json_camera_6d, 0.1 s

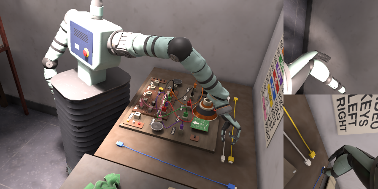R 367 197 1003, -30 95 4, 88 29 -37, 14, tips 12 20 105, 13 58 105, 5 37 62. L -437 -34 1729, 72 -61 33, 23 -25 -94, 81, tips 13 10 103, 18 -89 104, 3 -90 105. Base. Camera 1613, 4 -82 -56
{"right": {"position": [0.367, 0.197, 1.003], "rotation": [0.368, 0.079, 0.927, 0.881, 0.290, -0.374], "gripper": 0.014, "thumb": [0.012, 0.020, 0.105], "index": [0.013, 0.058, 0.105], "middle": [0.005, 0.037, 0.062]}, "left": {"position": [-0.437, -0.034, 1.729], "rotation": [-0.658, -0.753, 0.036, 0.229, -0.246, -0.942], "gripper": 0.081, "thumb": [0.013, 0.010, 0.103], "index": [0.018, -0.089, 0.104], "middle": [0.003, -0.090, 0.105]}, "base": [0.000, 0.000, 0.000]}

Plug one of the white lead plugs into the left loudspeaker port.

{"right": {"position": [0.366, 0.226, 1.016], "rotation": [0.263, 0.076, 0.962, 0.935, 0.226, -0.274], "gripper": 0.014, "thumb": [0.013, 0.020, 0.105], "index": [0.013, 0.058, 0.105], "middle": [0.005, 0.036, 0.063]}, "left": {"position": [-0.437, -0.034, 1.729], "rotation": [-0.658, -0.752, 0.037, 0.229, -0.246, -0.942], "gripper": 0.081, "thumb": [0.013, 0.010, 0.103], "index": [0.018, -0.089, 0.104], "middle": [0.003, -0.089, 0.105]}, "base": [0.000, 0.000, 0.000]}
